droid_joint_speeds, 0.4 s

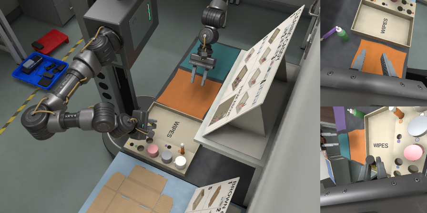R joints 103 100 -98 129 -58 27 -55, 346 -398 166, 26 64 -72, 15 -76 -63, 15. L joints 97 11 -100 109 -42 -1 -82, 439 -105 149, -2 -61 -79, -100 3 0, 40. Torso joints 686. Base. Camera 735 -1026 1253, -29 53 -80, 92 39 -8

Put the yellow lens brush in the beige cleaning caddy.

[-0.07, 0.27, 0.04, 0.02, -0.04, 0.02, -0.92, 0.91, 0.00, 0.00, 0.00, 0.00, 0.00, 0.00, 0.00, 0.64, 0.000, 0.000, 0.000, 0.000]
